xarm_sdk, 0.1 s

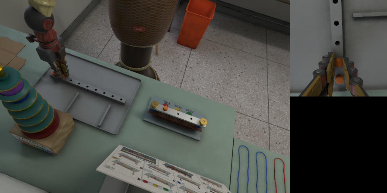R 519 -308 53, 0 0 -100, 96 -28 0, 16. Base. Camera 1016 -1 743, -53 8 -84, -6 99 13
arm.set_servo_cartesian([518.8, -307.8, 53.0, -179.9, -0.2, 73.7])
arm.set_gripper_position(101)
base.move(0.0, 0.0, 0.0)

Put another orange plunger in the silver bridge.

arm.set_servo_cartesian([519.2, -308.5, 62.9, -180.0, -0.2, 73.7])
arm.set_gripper_position(0)
base.move(0.1, 0.0, 0.0)
